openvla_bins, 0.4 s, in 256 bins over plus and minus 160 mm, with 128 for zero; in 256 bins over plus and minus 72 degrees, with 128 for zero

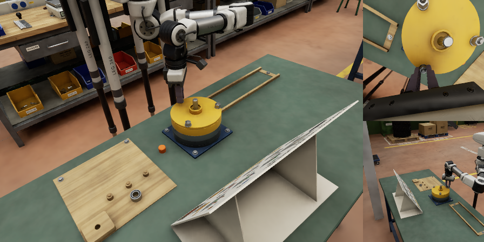R -4 -81 862, 9 78 62, -13 63 -77, 16. Base. Camera 591, -8 -77 -63

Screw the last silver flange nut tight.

129 128 129 136 193 180 17 128 128 128
